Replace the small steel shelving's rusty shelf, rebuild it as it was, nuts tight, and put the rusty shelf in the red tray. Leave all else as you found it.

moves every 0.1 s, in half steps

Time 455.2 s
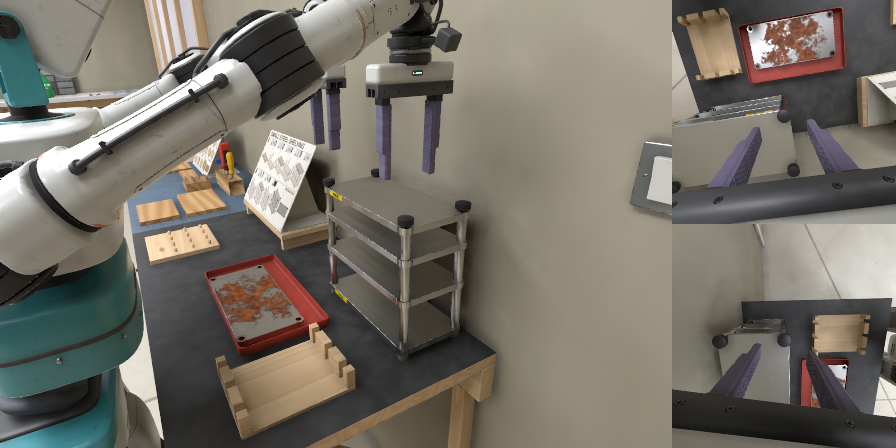C522 R527547417499600500405499468070e484502361 L492547483500600500455500589070e422506486

done
